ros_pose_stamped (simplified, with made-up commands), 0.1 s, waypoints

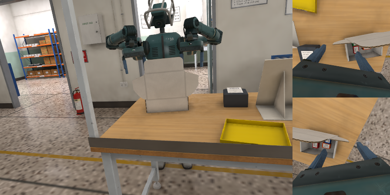R 612 -138 250, 16 8 -98, 43 -90 0, 95. L 611 160 250, 15 -5 -99, -39 -92 -1, 93. Base. Camera 1696 61 414, -95 -14 -28, -11 99 -11
right_pose: {position: {x: 0.6117, y: -0.1379, z: 0.2501}, orientation: {x: -0.972, y: -0.218, z: -0.086, w: 0.022}}
right_gripper: {position: 0.0952}
left_pose: {position: {x: 0.6110, y: 0.1596, z: 0.2496}, orientation: {x: 0.977, y: -0.199, z: 0.081, w: 0.010}}
left_gripper: {position: 0.0934}
base: {forward: 0.0000, left: 0.0000, turn_left: 0.000}

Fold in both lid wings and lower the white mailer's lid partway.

right_pose: {position: {x: 0.6175, y: -0.1375, z: 0.2246}, orientation: {x: -0.972, y: -0.217, z: -0.086, w: 0.020}}
right_gripper: {position: 0.0902}
left_pose: {position: {x: 0.6160, y: 0.1564, z: 0.2239}, orientation: {x: 0.977, y: -0.195, z: 0.081, w: 0.009}}
left_gripper: {position: 0.0904}
base: {forward: 0.0000, left: 0.0001, turn_left: 0.000}
